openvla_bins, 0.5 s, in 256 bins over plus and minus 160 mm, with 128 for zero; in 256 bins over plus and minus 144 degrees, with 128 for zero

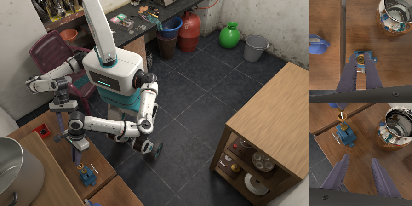R -458 150 1135, 4 95 32, -100 2 4, 50. L -382 283 1039, -21 81 55, -76 -49 43, 16. Base. Camera 2040, -5 -62 -79

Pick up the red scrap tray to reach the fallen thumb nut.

128 128 128 128 128 128 100 128 133 134 128 128 128 0 128 128 128
